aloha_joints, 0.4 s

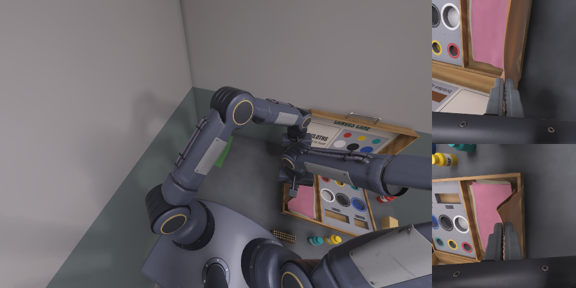R joints -25 28 -1 122 -47 57 51, 361 -172 184, 5 -35 -93, -12 93 -36, 3. L joints -30 61 3 67 -5 49 41, 533 -150 183, 4 -35 -94, -11 93 -35, 2. Torso joints 571. Base. Head 26 54. Camera 39 31 775, 52 25 -81, 44 -90 0
[-0.515, 1.059, 0.061, 1.178, -0.092, 0.864, 0.716, 0.02, -0.431, 0.483, -0.021, 2.130, -0.820, 0.990, 0.898, 0.02, 0.571, 0.000, 0.000, 0.000, 0.452, 0.950]

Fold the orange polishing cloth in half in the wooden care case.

[-0.561, 1.193, 0.106, 1.001, -0.050, 0.841, 0.740, 0.00, -0.352, 0.442, -0.125, 2.169, -0.969, 0.969, 0.843, 0.05, 0.571, 0.000, 0.000, 0.000, 0.452, 0.950]
